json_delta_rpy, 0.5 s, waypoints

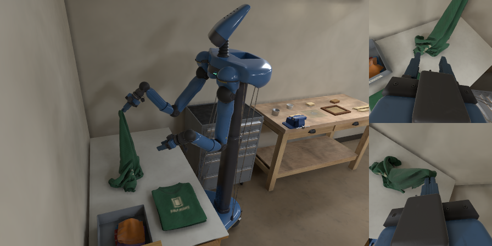R 689 -133 468, 69 4 -73, 54 -69 48, 2. L 481 220 366, 67 -49 -56, -59 -81 1, 50. Base. Camera 674 1450 1206, -23 -85 -48, -97 25 3

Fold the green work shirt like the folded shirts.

{"right": {"position": {"x": 7.6, "y": 8.8, "z": 77.4}, "rotation": {"roll": 12.6, "pitch": -11.2, "yaw": -11.6}}, "left": {"position": {"x": -3.8, "y": -1.2, "z": -7.7}, "rotation": {"roll": -3.4, "pitch": -5.2, "yaw": -2.2}}, "base": {"forward": 0.0, "left": 0.1, "turn_left": 0.0}}
